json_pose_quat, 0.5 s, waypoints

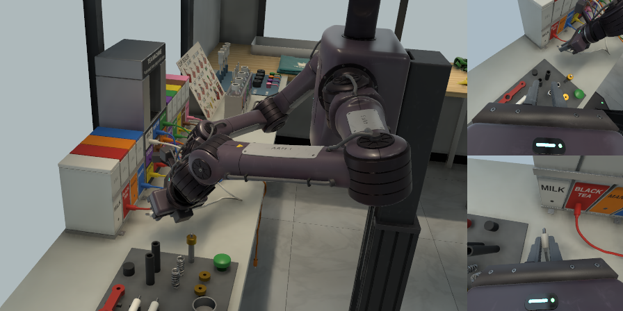R 534 64 857, 50 13 -85, 25 -97 0, 14. L 442 301 1015, 43 -52 -74, -76 -64 0, 24. Base. Camera 177 1211 1620, 12 -89 -44, -99 -15 5
{"right": {"position": [0.534, 0.064, 0.857], "rotation": [0.035, -0.955, -0.119, -0.268], "gripper": 0.014}, "left": {"position": [0.442, 0.301, 1.015], "rotation": [0.154, 0.847, -0.393, 0.325], "gripper": 0.024}, "base": [0.000, 0.000, 0.000]}

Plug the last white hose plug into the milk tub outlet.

{"right": {"position": [0.584, 0.067, 0.824], "rotation": [0.000, -0.962, -0.003, -0.272], "gripper": 0.000}}
